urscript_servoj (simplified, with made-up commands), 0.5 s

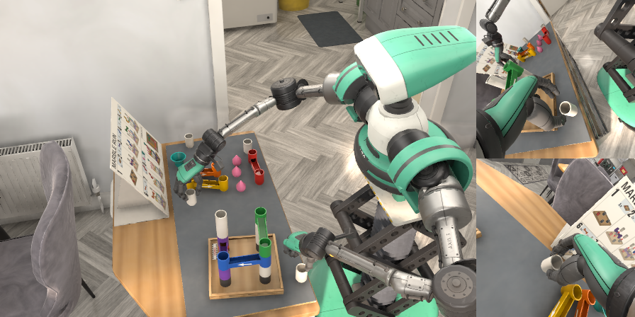R joints 67 46 -68 83 51 -52 31, 634 -217 803, 0 0 -100, 98 18 0, 27, tips 15 25 125, 24 66 125, 7 68 126, -9 40 58, -21 40 53. L joints 65 77 -79 131 91 -46 -35, 344 148 824, 0 0 -100, -17 98 0, 46, tips 15 -16 124, 24 -77 125, 6 -78 125, -10 -41 66, -22 -39 59. Torso joints 225. Base. Camera 648 967 1942, -12 -76 -64, -98 19 -4
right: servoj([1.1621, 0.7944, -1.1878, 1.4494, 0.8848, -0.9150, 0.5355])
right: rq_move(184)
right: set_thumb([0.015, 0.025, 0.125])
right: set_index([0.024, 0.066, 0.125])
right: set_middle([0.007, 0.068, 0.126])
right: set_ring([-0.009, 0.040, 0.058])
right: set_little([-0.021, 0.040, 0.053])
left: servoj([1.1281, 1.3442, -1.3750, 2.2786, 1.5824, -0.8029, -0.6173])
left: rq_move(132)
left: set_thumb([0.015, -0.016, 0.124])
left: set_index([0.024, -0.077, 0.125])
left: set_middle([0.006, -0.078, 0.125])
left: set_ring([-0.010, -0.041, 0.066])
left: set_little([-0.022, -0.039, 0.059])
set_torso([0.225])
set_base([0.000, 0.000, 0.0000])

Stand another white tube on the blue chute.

right: servoj([1.3231, 0.5663, -1.2242, 1.4023, 0.8374, -1.1047, 0.6699])
right: rq_move(224)
right: set_thumb([0.016, 0.046, 0.119])
right: set_index([0.023, 0.058, 0.123])
right: set_middle([0.006, 0.058, 0.122])
right: set_ring([-0.010, 0.041, 0.057])
right: set_little([-0.021, 0.042, 0.051])
left: servoj([1.1305, 1.3465, -1.3729, 2.2813, 1.5846, -0.8046, -0.6167])
left: set_middle([0.006, -0.077, 0.125])
left: set_little([-0.021, -0.039, 0.059])
set_torso([0.224])
